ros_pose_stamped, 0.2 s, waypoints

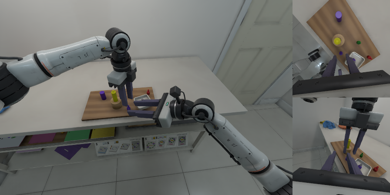R 468 62 95, 32 87 -38, 93 -35 -1, 45. L 526 99 82, 0 -1 -100, 93 -36 0, 38. Camera 151 2 472, 71 2 -70, 3 -100 0
right_pose: {position: {x: 0.4682, y: 0.0621, z: 0.0947}, orientation: {x: -0.685, y: -0.469, z: -0.456, w: 0.321}}
right_gripper: {position: 0.0446}
left_pose: {position: {x: 0.5265, y: 0.0987, z: 0.0819}, orientation: {x: 0.826, y: 0.564, z: -0.001, w: 0.003}}
left_gripper: {position: 0.0380}

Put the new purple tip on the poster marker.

right_pose: {position: {x: 0.4682, y: 0.0620, z: 0.0947}, orientation: {x: -0.685, y: -0.468, z: -0.456, w: 0.321}}
left_pose: {position: {x: 0.5264, y: 0.0997, z: 0.0729}, orientation: {x: 0.826, y: 0.564, z: -0.001, w: 0.003}}
left_gripper: {position: 0.0340}
